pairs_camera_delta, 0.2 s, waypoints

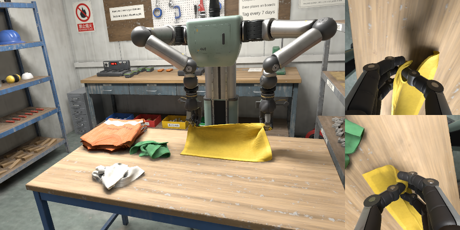R 113 46 1440, 9 94 33, 63 -31 71, 1, tips 0 -3 142, 23 0 143, 0 15 149, -23 1 144. L 464 60 1311, 8 94 33, -24 34 -91, 3, tips 0 7 142, 23 -4 144, 0 -14 147, -23 -5 144. Base. Camera 1449, -8 -94 -33

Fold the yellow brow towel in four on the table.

R: position x=+2 y=-4 z=+5 rotation rx=-0.1 ry=+0.3 rz=+0.5 grip=-1 thumb thumb_x=+0 thumb_y=+9 thumb_z=-5 index index_x=+0 index_y=+0 index_z=+0 middle middle_x=+0 middle_y=-17 middle_z=-6 ring ring_x=+0 ring_y=-1 ring_z=-1 | L: position x=+4 y=-11 z=+1 rotation rx=+0.0 ry=+0.0 rz=+0.1 grip=-3 thumb thumb_x=+0 thumb_y=-9 thumb_z=-4 index index_x=+0 index_y=+0 index_z=+0 middle middle_x=+0 middle_y=+10 middle_z=-4 ring ring_x=+0 ring_y=+2 ring_z=-1 | base forward=+0 left=+0 turn_left=+0.0
